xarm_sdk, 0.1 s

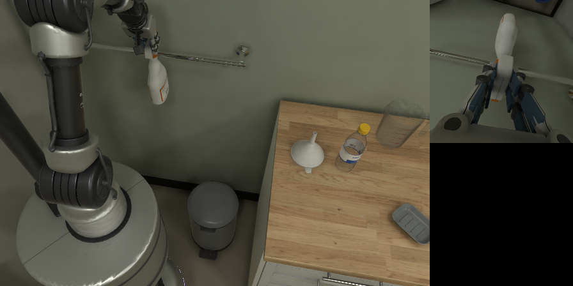R 451 355 295, 32 28 -90, -62 78 2, 23. Camera 0 -473 1069, 38 43 -82, 75 -66 0
arm.set_servo_cartesian([451.4, 355.1, 295.1, 179.0, 25.2, -141.8])
arm.set_gripper_position(166)

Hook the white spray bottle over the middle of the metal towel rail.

arm.set_servo_cartesian([454.5, 357.0, 294.4, 179.4, 26.2, -141.6])
arm.set_gripper_position(96)
